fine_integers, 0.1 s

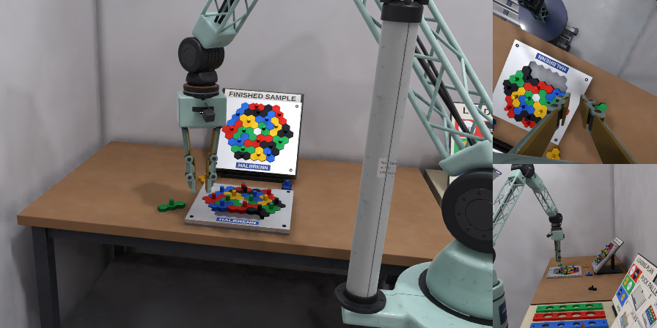R 443 584 90, 0 -2 -100, -30 95 -2, 26. Base. Camera -825 350 609, 94 9 -34, 11 -99 5
44319,58445,9046,4779,-30989,299,2607,0,0,0

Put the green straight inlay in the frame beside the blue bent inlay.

44222,63417,8846,6678,-30719,52,2607,6,-2,0
